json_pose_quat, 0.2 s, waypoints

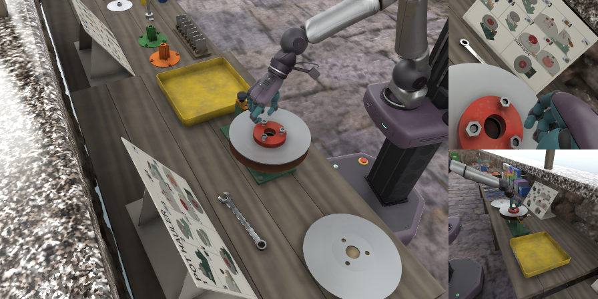R 614 100 939, 0 0 -100, 87 50 -1, 18, tips 17 23 106, 17 69 108, 6 44 74, -10 40 66, -21 39 60. Base. Camera 917 863 1674, -16 -66 -73, -97 22 1
{"arm": {"position": [0.614, 0.100, 0.939], "rotation": [0.001, -0.502, -0.865, 0.003], "gripper": 0.018, "thumb": [0.017, 0.023, 0.106], "index": [0.017, 0.069, 0.108], "middle": [0.006, 0.044, 0.074], "ring": [-0.010, 0.040, 0.066], "little": [-0.021, 0.039, 0.060]}, "base": [0.000, 0.000, 0.000]}

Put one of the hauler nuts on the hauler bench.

{"arm": {"gripper": 0.015, "thumb": [0.017, 0.024, 0.106], "index": [0.017, 0.070, 0.108], "middle": [0.006, 0.044, 0.075], "ring": [-0.009, 0.040, 0.066], "little": [-0.020, 0.039, 0.060]}}
